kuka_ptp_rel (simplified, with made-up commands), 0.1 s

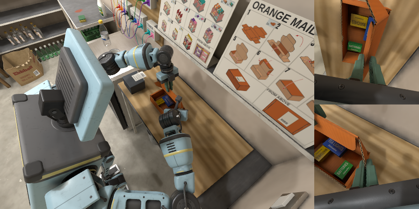R joints 117 43 -77 113 60 -66 27, 605 -116 1008, 65 34 -68, 64 -73 24, 3. L joints 132 7 -81 52 102 -95 137, 625 18 1046, 0 -24 -97, 100 -1 1, 13. Torso joints 364. Base. Camera 262 -414 1713, 30 47 -83, 83 -55 -1

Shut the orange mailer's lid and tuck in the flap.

R: PTP_REL {A1 -0.08, A2 -0.15, A3 -0.05, A4 -0.19, A5 -0.11, A6 0.06, A7 -0.02}
R: GRIP(0.3)
L: PTP_REL {A1 -0.03, A2 0.00, A3 0.00, A4 -0.10, A5 0.00, A6 0.00, A7 -0.10}
L: GRIP(11.9)
